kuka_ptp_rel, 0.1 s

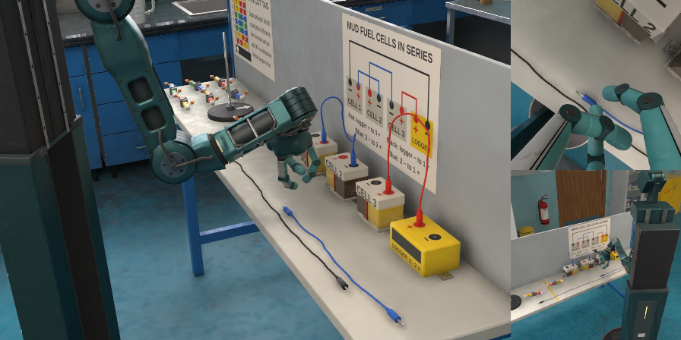R joints -20 8 106 55 -109 88, 370 231 83, 8 28 -96, 63 -76 -17, 27, tips 0 30 107, 16 9 152, -16 9 153. Torso joints 697. Base. Camera 603 -1206 743, -20 89 -40, 98 19 -7

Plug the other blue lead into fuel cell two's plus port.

PTP_REL {A1 3.06, A2 0.11, A3 -1.57, A4 2.82, A5 -0.52, A6 2.68}
GRIP(26.9)
